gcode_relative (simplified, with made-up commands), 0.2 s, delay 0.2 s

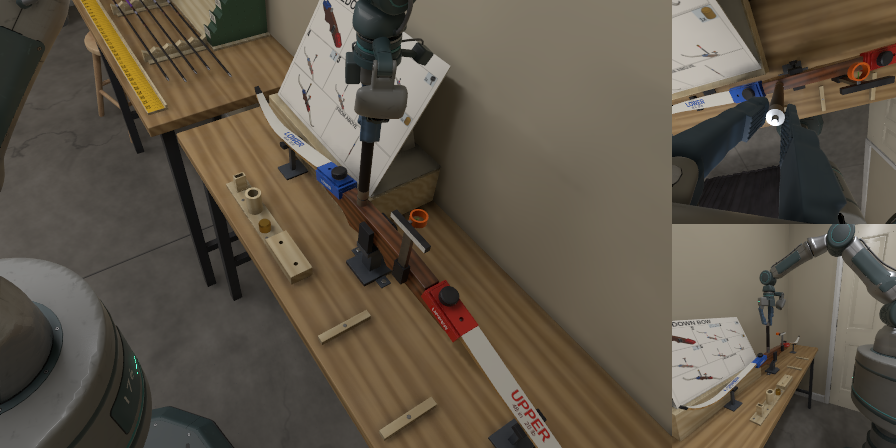R 604 231 331, 0 -1 -100, -22 -98 1, 20. Base. Camera 389 -381 843, 17 63 -76, 97 -23 3

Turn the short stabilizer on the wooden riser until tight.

G91 G1 X-2.7 Y4.0 Z-0.1 A-0.1 B-0.2 C-25.4 S0.0
